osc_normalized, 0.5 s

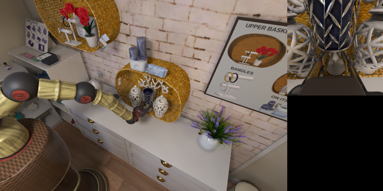R 795 -379 199, 93 -2 -37, -3 -100 0, 44. Base. Camera 65 -723 1113, 63 33 -70, 47 -88 0

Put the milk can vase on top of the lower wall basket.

[-0.464, 0.051, 0.113, -0.001, -0.038, -0.004, 0.33, 0.000, 0.000, 0.000]
